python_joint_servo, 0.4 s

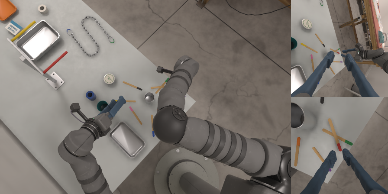R joints 109 -10 130 113 76 60 44, 434 -453 857, 11 1 -99, 36 -93 3, 18. L joints 68 -9 -39 59 -134 99 -19, 596 -223 1081, -9 -78 -62, -60 -46 66, 32. Camera 432 -126 1881, 9 -20 -98, -91 -42 0
right.servo_j([1.908, -0.179, 2.274, 1.968, 1.318, 1.043, 0.775])
right.gripper.move(0.018)
left.servo_j([1.185, -0.150, -0.672, 1.037, -2.345, 1.737, -0.335])
left.gripper.move(0.032)

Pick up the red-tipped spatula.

right.servo_j([1.808, -0.179, 2.288, 1.816, 1.186, 1.013, 0.837])
